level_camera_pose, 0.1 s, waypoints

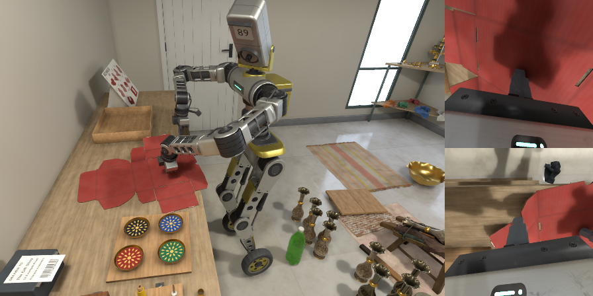R -193 635 1132, -8 100 -1, 40 2 -92, 0. L -226 690 918, -20 88 42, 35 47 -81, 0. Base. Camera 706, 2 53 85, 100 -3 0
R452659533492600499540502408000 L444672479480588542535547419000 B500500500

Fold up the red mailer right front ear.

R458662516498600499541500409000 L444674480481588543535547419000
